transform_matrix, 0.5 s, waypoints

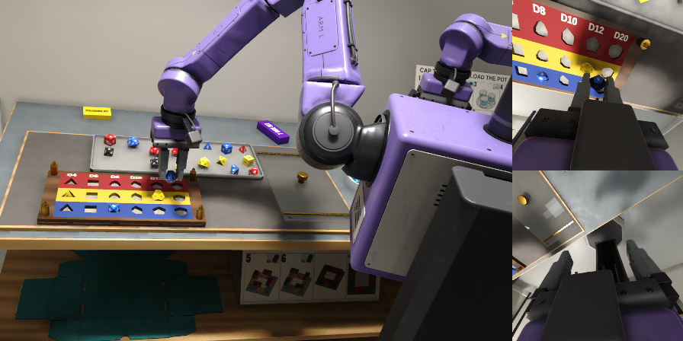R 357 19 1114, 0 0 -100, 0 -100 0, 94. L 242 532 940, 1 0 -100, 44 -90 0, 26. Base. Camera -661 319 1519, 86 3 -50, 15 -97 19
right matrix: 1.000 0.000 -0.002 0.357 0.000 -1.000 0.001 0.019 -0.002 -0.001 -1.000 1.114; gripper: 0.094
left matrix: 0.897 0.442 0.007 0.242 0.442 -0.897 0.000 0.532 0.007 0.003 -1.000 0.940; gripper: 0.026
base: 0.000 0.000 0.000

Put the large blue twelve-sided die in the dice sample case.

right matrix: 1.000 -0.001 -0.001 0.358 -0.001 -1.000 0.001 0.020 -0.001 -0.001 -1.000 1.114
left matrix: 0.937 0.350 -0.002 0.185 0.350 -0.937 0.001 0.533 -0.002 -0.001 -1.000 0.914; gripper: 0.021
